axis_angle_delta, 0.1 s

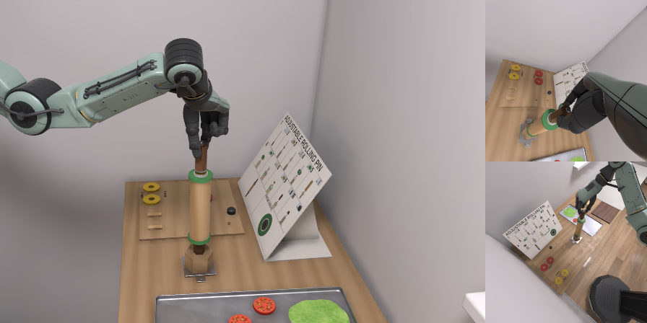R 667 -381 1152, 0 0 -100, 80 60 0, 11, tips 19 34 149, 21 76 151, 8 53 90, -13 48 79. Camera 192 -1276 1643, 49 74 -46, 85 -52 6

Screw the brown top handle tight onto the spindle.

position: 0.0 0.0 0.0; rotation: 0.00 0.00 -1.00 14.0; gripper: 0.0; thumb: 0.2 1.6 -0.5; index: 0.3 -1.6 -0.5; middle: 0.0 -0.1 -0.4; ring: 0.0 0.0 -0.4
